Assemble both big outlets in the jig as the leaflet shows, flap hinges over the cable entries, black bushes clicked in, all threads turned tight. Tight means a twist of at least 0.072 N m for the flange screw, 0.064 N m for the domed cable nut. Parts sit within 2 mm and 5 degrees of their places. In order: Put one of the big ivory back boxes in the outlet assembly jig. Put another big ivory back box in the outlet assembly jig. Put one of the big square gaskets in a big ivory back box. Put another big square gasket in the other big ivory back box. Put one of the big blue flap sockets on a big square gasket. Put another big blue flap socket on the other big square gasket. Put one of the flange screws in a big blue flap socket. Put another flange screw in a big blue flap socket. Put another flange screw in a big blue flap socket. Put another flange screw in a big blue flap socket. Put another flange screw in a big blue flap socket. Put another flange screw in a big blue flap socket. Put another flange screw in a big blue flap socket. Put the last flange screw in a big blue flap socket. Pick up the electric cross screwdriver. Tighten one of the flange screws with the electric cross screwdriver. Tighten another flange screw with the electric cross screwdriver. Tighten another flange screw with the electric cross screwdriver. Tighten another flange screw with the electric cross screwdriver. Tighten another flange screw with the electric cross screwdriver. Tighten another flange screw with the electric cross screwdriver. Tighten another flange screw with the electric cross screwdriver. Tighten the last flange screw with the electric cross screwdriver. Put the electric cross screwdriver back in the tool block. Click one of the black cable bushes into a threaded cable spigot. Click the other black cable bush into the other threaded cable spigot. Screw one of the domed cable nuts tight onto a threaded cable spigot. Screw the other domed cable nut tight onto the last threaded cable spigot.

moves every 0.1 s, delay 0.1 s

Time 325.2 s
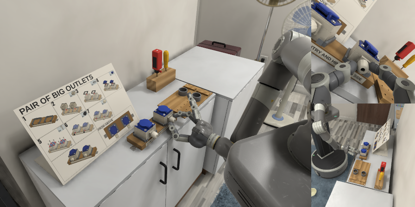C536 R522655434425499566557448564021t500476676i530624657m500520678r470624657e612569414

R499501500475503521500t500502499i500501499m500497499r500501499
R500501499495501505500t500498500i500506495m500502500r500505495
R501501500518498485500t500497500m500503500r500505496
R501501501536495469500t500496500m500503500
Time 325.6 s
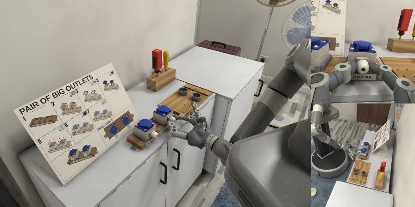C536 R522655434428500570570495571022t500476675i530622659m500521678r470622659e620574410

R500501501542494462500m500502500e463474515
R500501501539496464500t500504500m500496500
R499500500524498478500t500504500m500495500
R500501500505500495500m500495500
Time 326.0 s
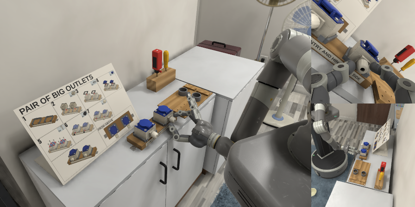C536 R522655435423500564544427552026t500473675i530624657m500523678r470625657e607566415

R500502500482502516500t500501500m500498499
R500502500465504532500t500504499i500497502m500492497r500498502e531516490
R500501500459505538500t500507498i500493506m500487495r500494505
R499501499460505535500i500495504m500489496r500494505e532513487
